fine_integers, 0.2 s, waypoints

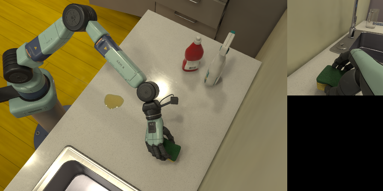R 531 -537 64, 39 -51 -77, -58 -78 22, 47, tips 16 15 124, 21 76 125, 4 77 125, -13 73 122, -28 74 109. Camera 357 -775 1100, 13 42 -90, 96 -29 0
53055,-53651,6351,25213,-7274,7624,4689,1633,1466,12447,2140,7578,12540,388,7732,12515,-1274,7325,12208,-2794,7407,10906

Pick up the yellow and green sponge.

53026,-53527,6489,25214,-7265,7621,3173,1531,1944,12392,2162,7559,12532,405,7597,12494,-1243,7183,12199,-2757,7362,10904
